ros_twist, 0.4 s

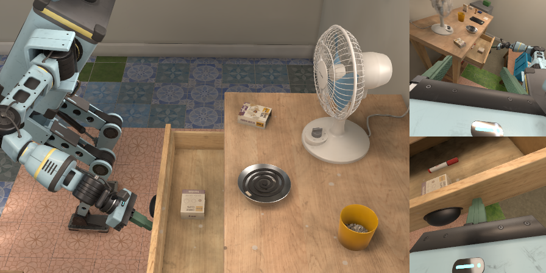R 411 -721 781, 79 -11 -61, -15 -99 -1, 0. L 476 84 1204, 21 -90 -37, -97 -25 6, 110. Camera 611 -1694 2017, -3 74 -67, 100 3 -1

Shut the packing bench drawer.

right_twist: {linear: {x: 0.129, y: -0.002, z: -0.002}, angular: {x: -0.08, y: -0.22, z: -0.17}}
right_gripper: {position: 0.000}
left_twist: {linear: {x: 0.000, y: 0.000, z: 0.000}, angular: {x: 0.00, y: 0.00, z: 0.00}}
left_gripper: {position: 0.110}
